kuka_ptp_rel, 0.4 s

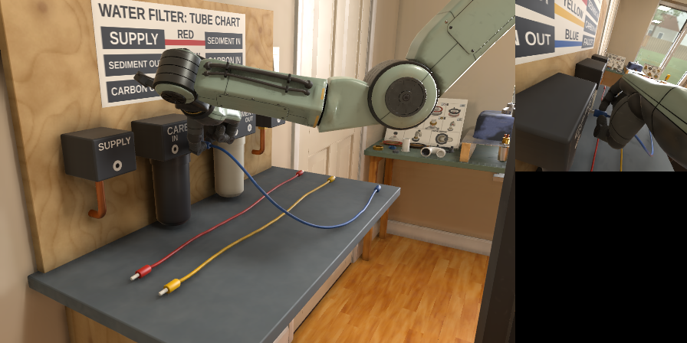R joints 45 35 66 -58 -104 115, 364 -573 1043, -14 -45 -88, -95 -20 25, 1, tips 20 41 129, 25 68 131, 8 55 75, -14 52 67. Torso joints 780. Base. Camera 853 164 1251, -63 -73 -29, -76 65 0

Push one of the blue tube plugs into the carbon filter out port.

PTP_REL {A1 0.03, A2 0.19, A3 -0.40, A4 0.03, A5 0.13, A6 0.15}
GRIP(0.0)
SET_thumb({thumb_x -0.6, thumb_y -3.5, thumb_z 1.9})
SET_index({index_x -0.6, index_y 2.1, index_z 2.0})
SET_middle({middle_x 0.0, middle_y 0.0, middle_z -1.1})
SET_ring({ring_x 0.0, ring_y 0.0, ring_z -1.1})
